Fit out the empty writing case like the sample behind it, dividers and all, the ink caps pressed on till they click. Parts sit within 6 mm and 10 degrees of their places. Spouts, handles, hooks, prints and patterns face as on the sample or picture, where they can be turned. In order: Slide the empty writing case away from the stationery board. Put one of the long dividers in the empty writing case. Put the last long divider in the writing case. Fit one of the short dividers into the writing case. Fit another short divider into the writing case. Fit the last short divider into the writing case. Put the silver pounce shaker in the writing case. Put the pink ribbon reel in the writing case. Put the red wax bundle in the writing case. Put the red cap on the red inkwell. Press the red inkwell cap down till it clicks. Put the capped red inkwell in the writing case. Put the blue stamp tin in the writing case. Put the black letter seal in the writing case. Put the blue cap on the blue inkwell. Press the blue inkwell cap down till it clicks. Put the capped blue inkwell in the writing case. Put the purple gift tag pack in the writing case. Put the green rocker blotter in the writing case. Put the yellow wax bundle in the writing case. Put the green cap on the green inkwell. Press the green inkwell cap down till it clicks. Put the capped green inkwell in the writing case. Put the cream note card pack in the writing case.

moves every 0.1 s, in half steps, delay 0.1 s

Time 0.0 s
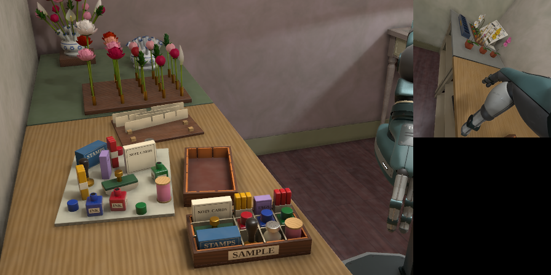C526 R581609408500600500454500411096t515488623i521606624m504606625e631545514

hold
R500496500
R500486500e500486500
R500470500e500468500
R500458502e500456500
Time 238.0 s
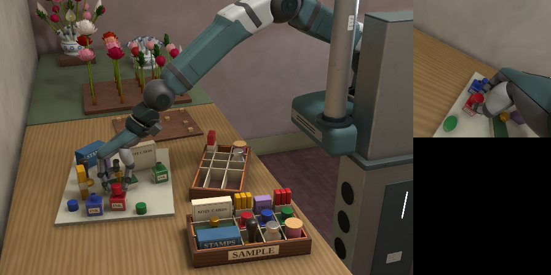C526 R445642482502598478400500494011t515529624i515564626m507545563e544545525

R502510500
hold
R500502500
hold
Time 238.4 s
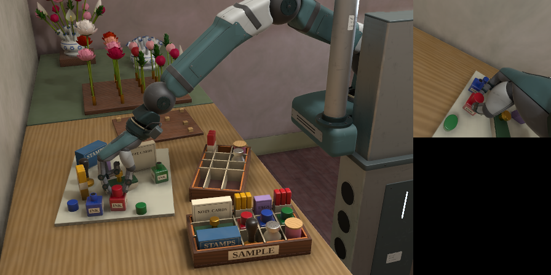C526 R445643482501598478400500494011t515529624i515563626m507545563e543546525

hold
Rt500505499i501494498
Rt500501500i500500501
Rt500498500i500502500
Rt500496500i500504500
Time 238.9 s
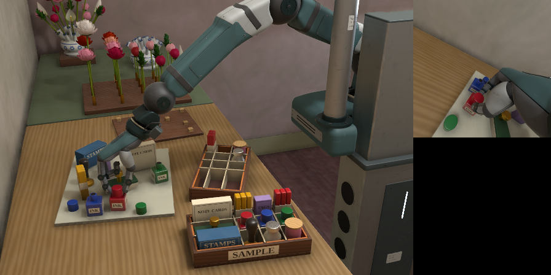C526 R445643482502598478400500494012t515528624i515565626m507545563e543546525

Rt500494500i500507499m500500502
Rm500499505
Rt500499500i500503500m500500506
Rm500500506
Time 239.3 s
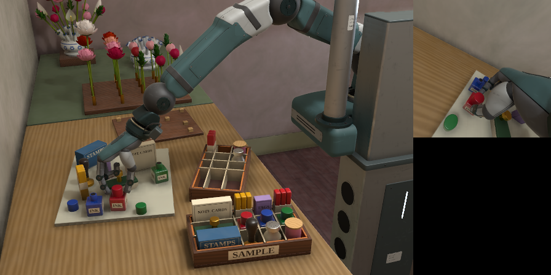C526 R445643482502598478400500494020t515522624i515571625m507544566e543546525

R500492500m500500506
R500478500m500500502
R500472500m499500502
R496478501m499500502
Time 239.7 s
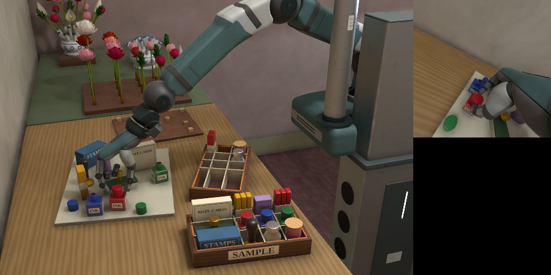C526 R445641482502598478400500494019t515523624i515571626m507544572e544544525

R495488503
hold
Rm500500501
R500500500t500504500i500494500
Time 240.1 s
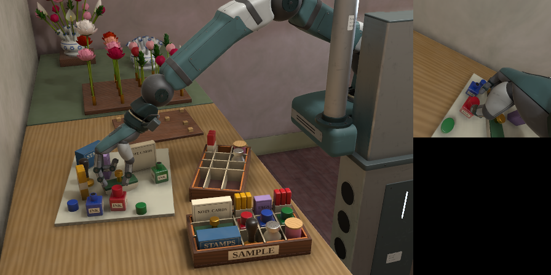C526 R445638482502598478400500494019t515523624i515571626m506544574e544544526

hold
Rt500504500i500494499
Rt500503500i500494499
Rt500503500i500495500
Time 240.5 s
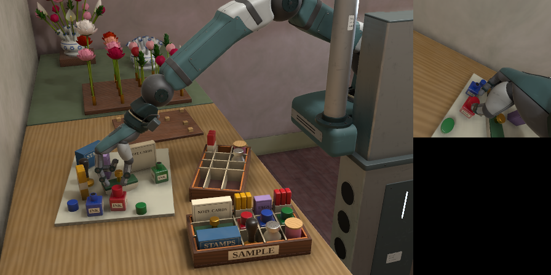C526 R445639482502598478400500494011t515528624i515564625m506544574e544544526

Rt500503500
Rt500504500i500496500
Rt500504500i501495500
Rt500504500i501495500
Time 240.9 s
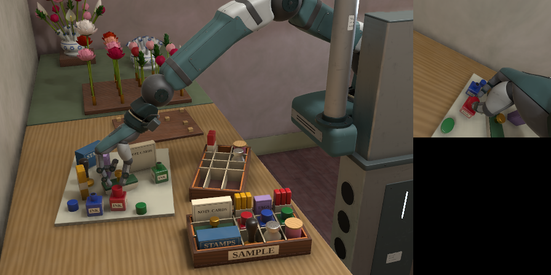C526 R445639482502598478400500494005t515532624i516559625m506544574e544544526

Rt500504500i501495500
Rt499504500i500495500
Rt499504500i500495500
Rt500504500i500496500
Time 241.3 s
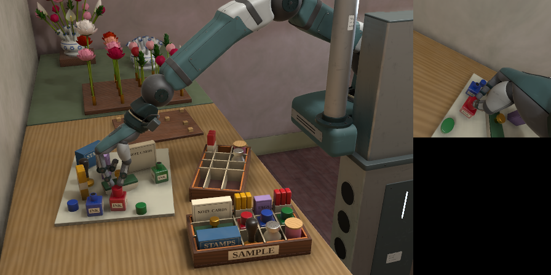C526 R445639482502598478400500494000t515536624i516554626m506544574e544544526

Rt500504500
Rt500504500
R500504500t500505500
R500508500t500502499i500496499
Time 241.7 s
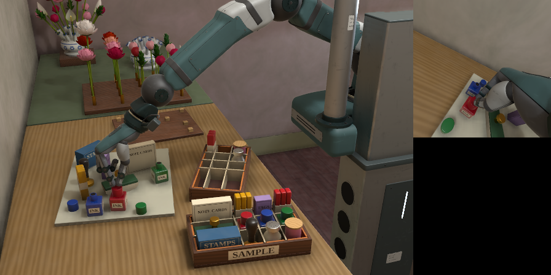C526 R444639482501598478400500494000t515540625i516552626m506544574e544544526

R502514500t501506498i502492498m500500498
R502520500t501510496i502488496m500500497
R502524500t502511496i502489496m500500497
R502528500m500500497
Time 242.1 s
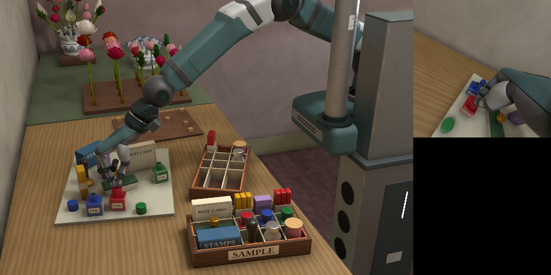C526 R445639483501598478400499494000t515541624i517550625m506544572e544545526

Rt501510497m500500497
Rm500500497
Rm500500497
Rm501500497
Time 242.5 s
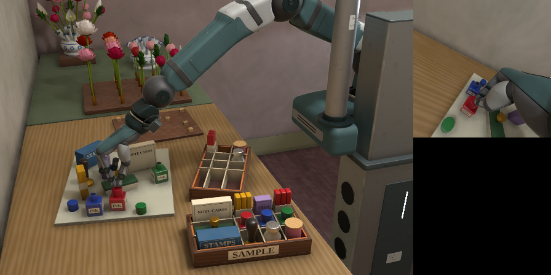C526 R445639483501598478400499494000t515541624i517550625m506544568e544545526

Rm501500497
R500518500m500500497
R500510498m500500497
R498502498m500501498
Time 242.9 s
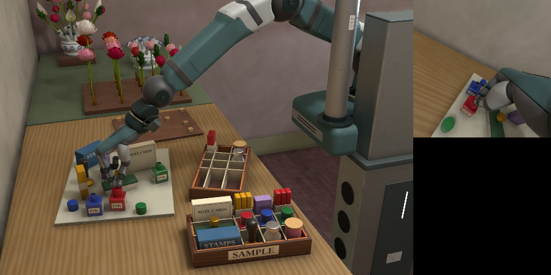C526 R445639483501598478400500494000t515541624i517550625m506544564e544544526

R498496500
R500496500t501503498i500497498m500500502
Rt500491500i498512501m500499507
Rt500482500i498523501m500499509
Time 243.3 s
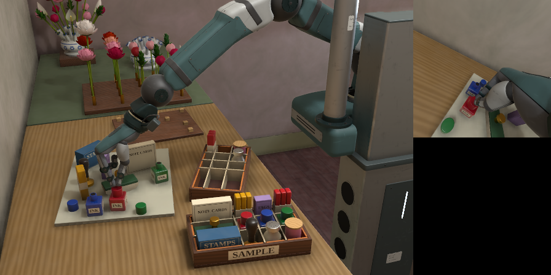C526 R445639482502598478400500494000t515539624i517552625m507544566e544544526

Rt500483500i499520500m500498505
Rt500488500m500499504
Rt500495500m500500502
Rm499501503
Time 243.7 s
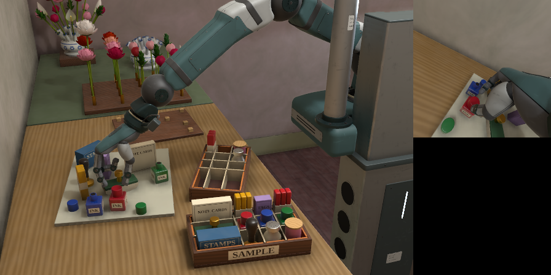C526 R445639482502598478400500494020t515522624i516572625m507542573e544544526

R500498500502498500500
R500498498508490503500t500501500i499499500m500501501
R503500496513480506500
R505502495517474507500
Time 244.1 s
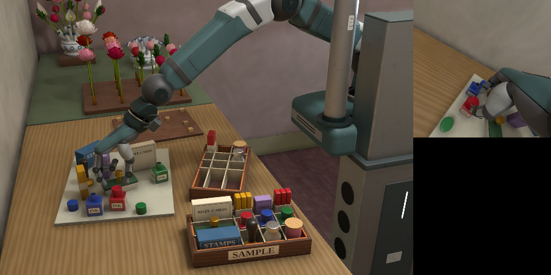C526 R445638482501599483401499486021t515522624i515572625m506544574e544544525

R503502494519474507500i500499500
R503502494517474507500
R503502494517474507500
R503502496519474507500
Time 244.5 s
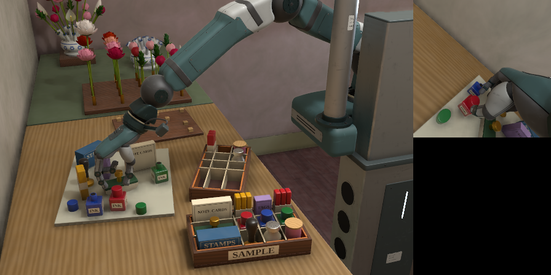C526 R445639482498600497406497467020t515523624i515571625m507544574e544545524

R502502498517474507500
R503504496517474507500
R503504496517474507500
R503506496517474507500
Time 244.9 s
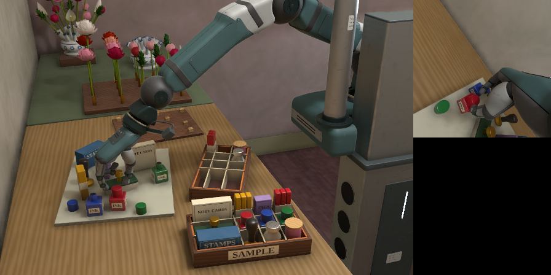C526 R445640481492599510414498449020t515523624i515571625m507544574e544545523

R502510498517476507500
R502516498510484503500
R502518498
R500512500500500500500
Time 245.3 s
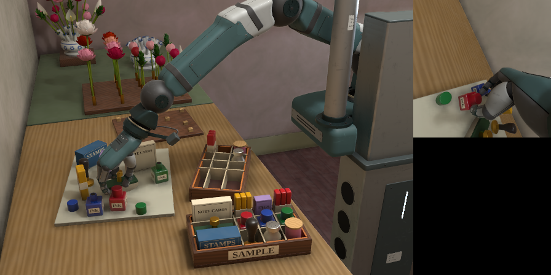C526 R445643481488598517421500439020t515523624i515571625m507544574e544547522

hold
hold
Rt500504500i500495500
hold
Rt500504500i500495500
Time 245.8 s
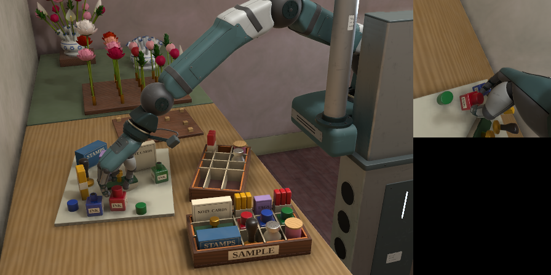C526 R445643481488598516421500439017t515524624i515569625m507544574e544547522

Rt500503500i500495500
Rt500503500i500495500
Rt500503500i500499500
Rt500501500i500497499
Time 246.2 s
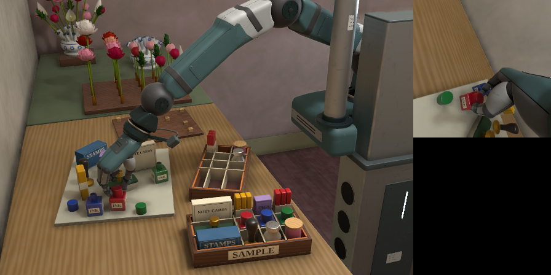C526 R445643481488598516421500439012t515528624i515565626m507544574e544547522

Rt500505499i501493498m500500498
Rt501509498i502489497m500500497
Rm500500497
Rt501510497i502490497m500500497
Rm500500497
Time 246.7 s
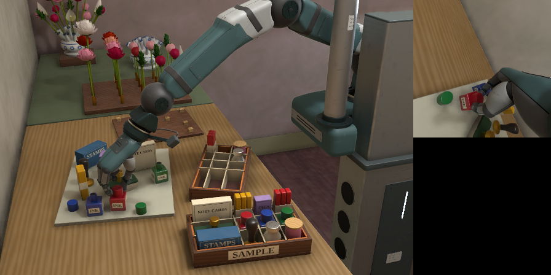C526 R445643481488598516421500439011t515528624i516563625m507544572e544547522

Rm500500497
Rm500500497
hold
R504496501t501510498m500500497
R515482508
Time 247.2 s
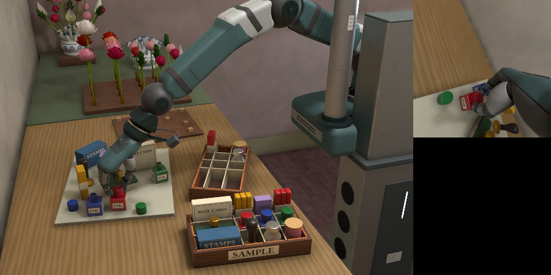C526 R445643481488598516421500439011t515528624i516563625m507544567e544547522

R530466519500502500500m500500497
R555464535498504500500
R580472548498506498500m500501498
R591476556498506498500
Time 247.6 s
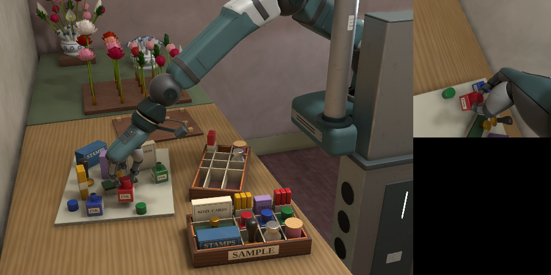C526 R454638487488598516419500441011t515528624i516563625m507544564e552534526

R592478558498508498500
R592480558499508496500
R594480559499508496500
R594478559498508498500
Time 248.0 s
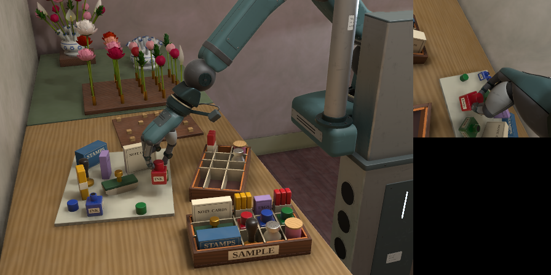C526 R474633498490598515416500445011t515528624i516563625m507545563e565520533

R594478559498508498500
R592480558499508496500
R590480558499510496500
R583486553499510496500
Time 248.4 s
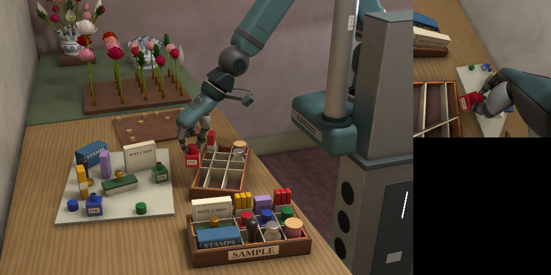C526 R494629510492599514413500450011t515528624i516563625m507545563e581510540

R570496545498508498500
R542514529
R516528513500502498500
R501524504t502511498i500491498m500500499
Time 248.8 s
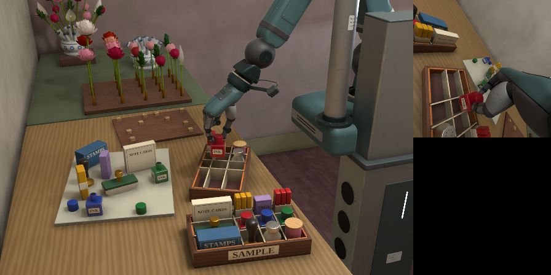C526 R507629518493599513411499454011t515528624i516563625m507545563e587508543

hold
hold
hold
hold
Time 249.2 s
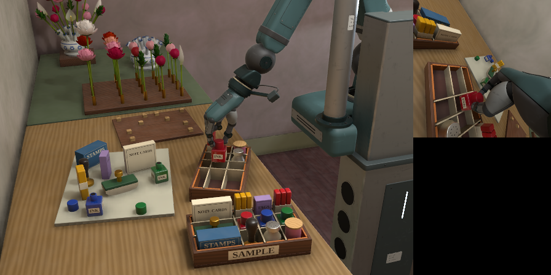C526 R507632518494599513411500455011t516529624i515564626m507545562e585509543

hold
Rt501509497i502489497
hold
R502504498502498500500
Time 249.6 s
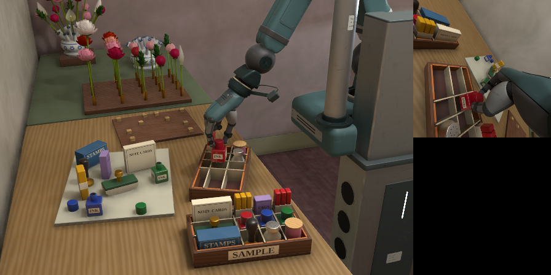C526 R507631518494599513411500455011t516529624i515564626m507545562e585509543

R503508496502496500500
R502510498
R500510500
R500510500
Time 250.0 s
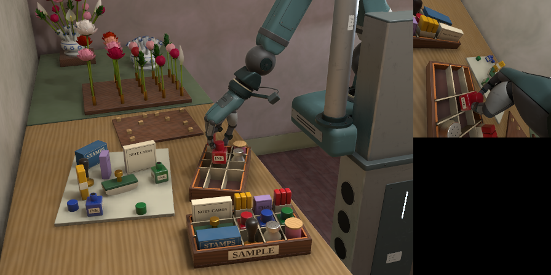C526 R507633518493599514412501453011t516529624i515564626m507545562e584509542

R500510500
R502510500
R502512500
R500512500
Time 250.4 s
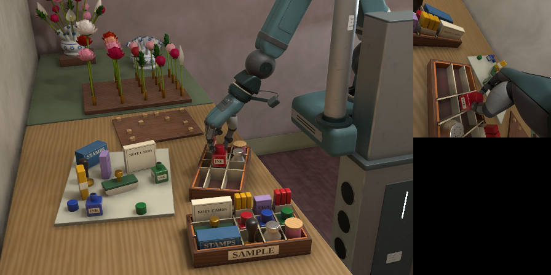C526 R507636518493599514412500453011t516529624i515564626m507545562e582510541

R500512500
R500500500
R502498500
hold
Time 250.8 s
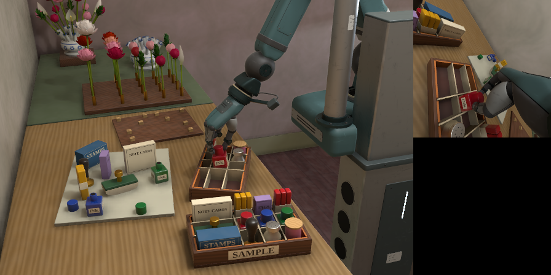C526 R507636518493599514412501453010t515530623i515565626m507545562e581510541

hold
hold
hold
R502488500500500502500
R502476500
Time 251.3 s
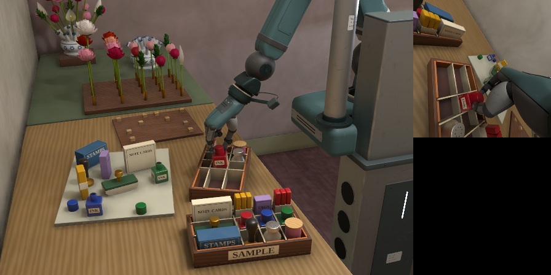C526 R507636518493599514412501453010t516530624i515565626m507545562e582510541

R502480500500500502500
hold
hold
hold
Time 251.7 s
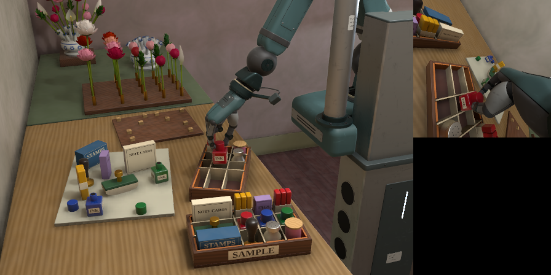C526 R507633518492599514412499453011t516529624i515564626m507545562e585509542

hold
Rt500508498
hold
hold
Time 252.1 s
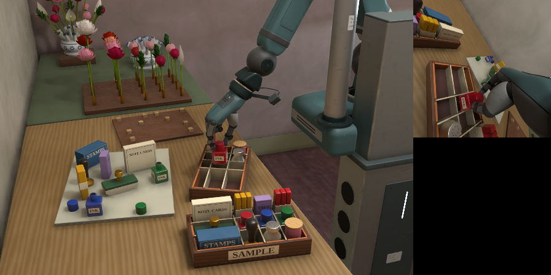C526 R507633518492599514412499453011t516529624i515564626m507545562e584509542

R500504502499500504500
R500506502497502506500
R500510502
R500510502
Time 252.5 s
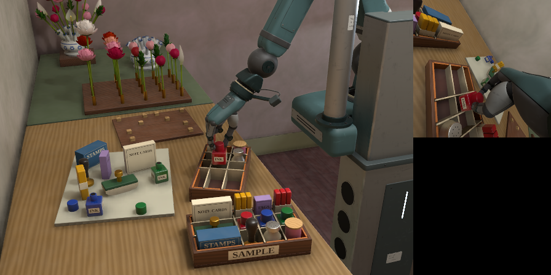C526 R507634518490599513411497454011t516529624i516564626m507545562e583509542

R500510502
R500510500
R500512500
R500512500
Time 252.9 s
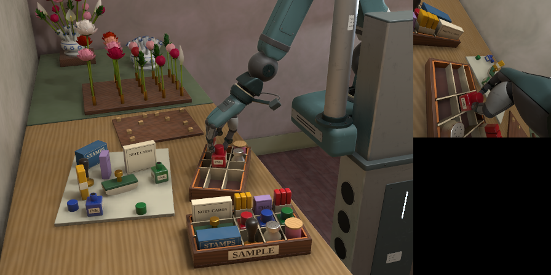C526 R507636518490599513411497454011t516529624i516564626m507545562e581510541

R500510498
R502510498
R502510498
R500510498
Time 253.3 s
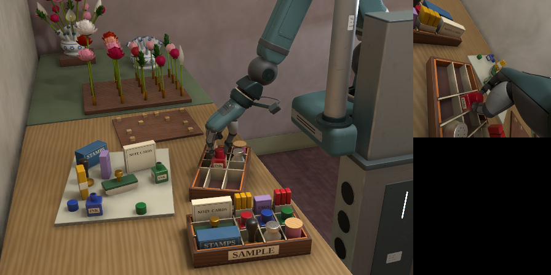C526 R507639518490599513411497454011t516529624i516564626m507545562e579511540

R500510498
R502512498
R502512500
R500510500
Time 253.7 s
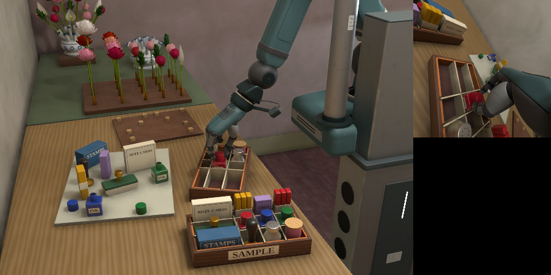C526 R507642518490599512411497454011t516529624i516564626m507545562e576513540

R500510500
R500510498
hold
hold
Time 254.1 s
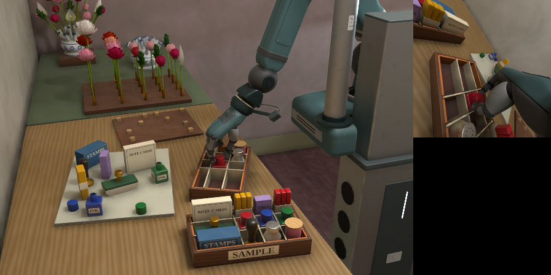C526 R507644518490599512411497454011t516529624i516564626m507545562e574514539

R502500500
hold
hold
Rt500507499i501491498
